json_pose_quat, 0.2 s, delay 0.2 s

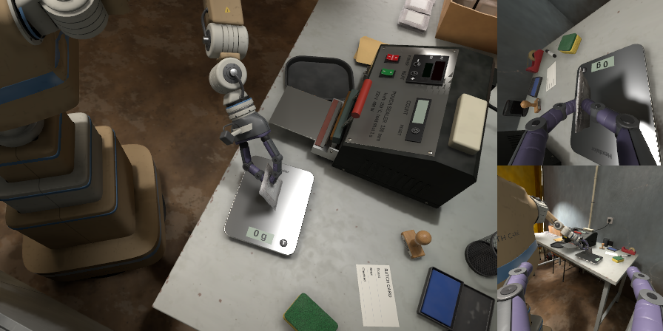R 294 -83 301, -10 99 -7, 99 10 6, 126, tips 0 -74 146, 0 74 147. L 308 598 98, 78 26 -57, -26 -70 -67, 1, tips 0 10 146, 0 -7 145. Camera 620 460 798, -44 13 -89, 19 98 4
{"right": {"position": [0.294, -0.083, 0.301], "rotation": [0.491, -0.476, -0.556, -0.473], "gripper": 0.126, "thumb": [0.000, -0.074, 0.146], "index": [0.000, 0.074, 0.147]}, "left": {"position": [0.308, 0.598, 0.098], "rotation": [0.275, -0.842, 0.275, -0.374], "gripper": 0.001, "thumb": [0.000, 0.010, 0.146], "index": [0.000, -0.007, 0.145]}}

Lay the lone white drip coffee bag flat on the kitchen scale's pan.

{"right": {"rotation": [0.491, -0.475, -0.556, -0.473]}, "left": {"position": [0.307, 0.594, 0.092], "rotation": [0.269, -0.844, 0.273, -0.375], "gripper": 0.000, "thumb": [0.000, 0.004, 0.143], "index": [0.000, -0.001, 0.143]}}
